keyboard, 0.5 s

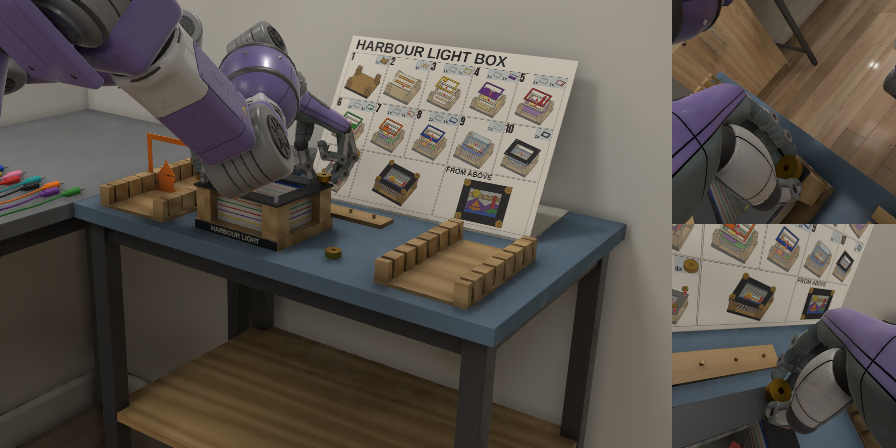R -10 411 1386, 0 100 0, 98 0 19, 19, tips 15 30 124, 23 65 125, 6 65 125, -10 40 65. L -196 412 1382, 0 100 0, -54 0 84, 18, tips 14 -30 124, 24 -64 125, 6 -63 124, -10 -41 64. Base. Camera 503, 1 34 94, 100 -2 0

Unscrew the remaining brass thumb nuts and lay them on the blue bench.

R> a1 q61 x17 thumb -1 2 -1 index 0 -3 -1 middle 0 -2 -1 ring 0 0 -4 L> q60 x16 thumb 0 -2 -1 index 0 2 0 middle 0 2 0 ring 0 -1 -4
